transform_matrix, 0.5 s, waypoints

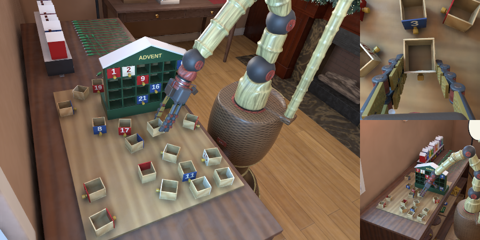R 541 -111 81, 42 -8 -90, -19 -98 0, 49. Camera 1095 444 778, -58 -48 -65, -70 70 11
matrix: 0.887 -0.186 0.423 0.541 -0.170 -0.983 -0.077 -0.111 0.430 -0.004 -0.903 0.081; gripper: 0.049

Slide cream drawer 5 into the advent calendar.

matrix: 0.654 -0.667 0.356 0.508 -0.586 -0.745 -0.318 -0.113 0.477 -0.001 -0.879 0.144; gripper: 0.043
